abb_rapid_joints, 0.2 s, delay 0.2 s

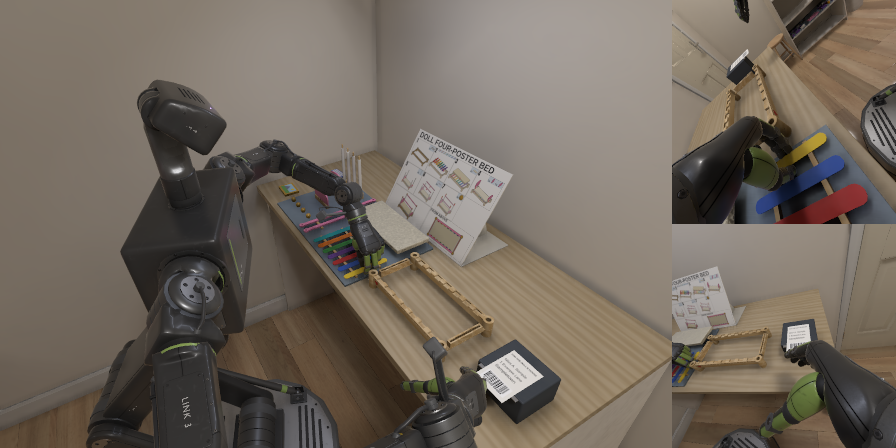R joints 54 78 -55 99 -57 55 -165, 448 -286 179, -25 71 -66, 97 18 -18, 96, tips 15 -12 123, 21 106 124, 4 106 125, -13 107 122, -28 104 102. L joints 49 68 -69 113 89 -47 -33, 394 216 24, 1 -1 -100, -38 93 -1, 15, tips 15 -32 125, 23 -62 126, 6 -62 126, -10 -40 64, -21 -40 58. Torso joints 350. Base. Camera 271 -718 839, 4 82 -57, 99 -10 -7
T_ROB_R: MoveAbsJ [53.5,78.3,-55.3,98.7,-57.3,55.0,-164.8], vmax, fine, tool0;
T_ROB_R: g_MoveTo 96.0;
T_ROB_R: Set_thumb [15.0,-12.0,123.1];
T_ROB_R: Set_index [21.1,105.6,124.2];
T_ROB_R: Set_middle [4.0,106.3,125.3];
T_ROB_R: Set_ring [-12.5,106.7,121.6];
T_ROB_R: Set_little [-28.1,104.4,102.2];
T_ROB_L: MoveAbsJ [49.3,68.1,-68.9,113.4,89.2,-46.6,-32.6], vmax, fine, tool0;
T_ROB_L: g_MoveTo 15.4;
T_ROB_L: Set_thumb [15.1,-31.8,124.9];
T_ROB_L: Set_index [23.3,-62.5,125.5];
T_ROB_L: Set_middle [5.9,-61.9,125.7];
T_ROB_L: Set_ring [-10.2,-40.1,64.0];
T_ROB_L: Set_little [-21.2,-39.6,57.9];
Set_torso [349.9];
Set_base [0.0,0.0,0.0];

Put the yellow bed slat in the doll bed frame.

T_ROB_L: MoveAbsJ [50.3,68.5,-68.2,114.2,89.7,-47.8,-31.9], vmax, fine, tool0;
T_ROB_L: g_MoveTo 0.5;
T_ROB_L: Set_thumb [15.1,-34.9,124.5];
T_ROB_L: Set_index [23.0,-61.9,125.3];
T_ROB_L: Set_middle [5.9,-60.7,124.9];
T_ROB_L: Set_ring [-10.3,-41.1,62.6];
T_ROB_L: Set_little [-21.3,-39.6,56.4];
Set_base [-0.1,0.2,0.0];
